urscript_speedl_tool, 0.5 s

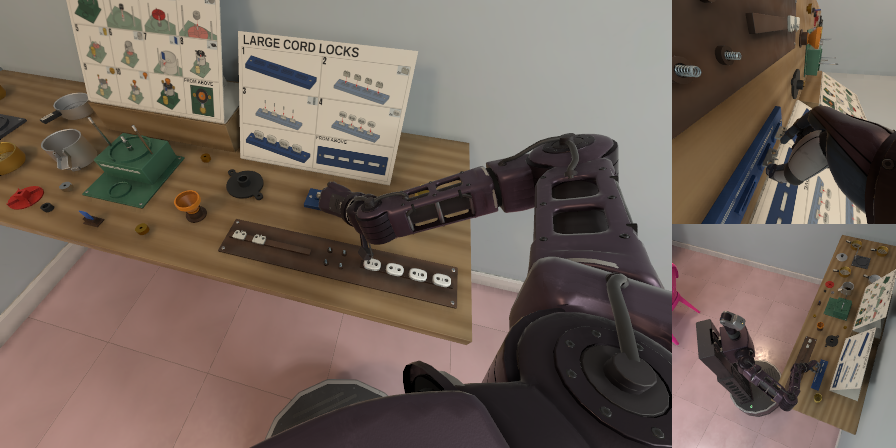R 6 511 429, 18 66 73, -96 -3 27, 20, tips 12 17 104, 12 62 105, 6 37 62, -8 34 55, -18 33 50. Base. Head -22 54. Camera 551, 0 81 58, 100 0 0

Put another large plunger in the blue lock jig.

speedl(in_tool([0.010, 0.045, -0.047, 0.00, 0.68, -0.01]), a=5)
rq_move(191)
set_thumb([0.000, 0.000, 0.000])
set_index([0.000, 0.000, 0.000])
set_middle([0.000, 0.000, 0.000])
set_ring([0.000, 0.000, 0.000])
set_little([0.000, 0.000, 0.000])
set_base([0.000, 0.000, 0.000])
set_head([0.00, 0.00])
